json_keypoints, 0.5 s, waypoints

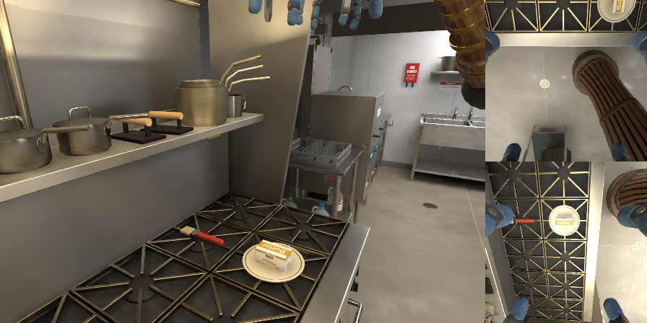R 431 -528 1771, 6 -6 -100, 2 100 -6, 165, tips 0 -93 179, 91 0 179, 0 91 179, -91 0 179. L 669 -121 1731, 0 0 -100, 0 -100 0, 195, tips 0 110 179, 110 0 179, 0 -110 179, -110 0 179. Camera 917 374 1629, -22 -93 -31, -97 23 0
{"right": {"points": [423.6, -520.5, 1890.6, 428.9, -620.2, 1776.8, 432.2, -435.9, 1765.3], "thumb": [0.0, -92.9, 179.3], "index": [91.3, 0.0, 179.3], "middle": [0.0, 91.4, 179.3], "ring": [-91.3, 0.0, 179.3]}, "left": {"points": [668.6, -121.4, 1851.0, 668.7, -229.0, 1730.9, 668.4, -13.6, 1731.2], "thumb": [0.0, 109.8, 178.8], "index": [109.9, 0.0, 178.8], "middle": [0.0, -109.8, 178.8], "ring": [-109.9, 0.0, 178.8]}}

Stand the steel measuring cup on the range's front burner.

{"right": {"points": [473.4, -675.5, 1881.9, 489.1, -788.4, 1784.9, 500.7, -613.9, 1748.3], "thumb": [0.0, -90.3, 179.6], "index": [89.9, 0.0, 178.7], "middle": [0.0, 89.9, 178.7], "ring": [-89.9, 0.0, 178.7]}, "left": {"points": [668.8, -121.4, 1850.8, 668.8, -228.9, 1730.6, 668.5, -13.5, 1730.9]}}
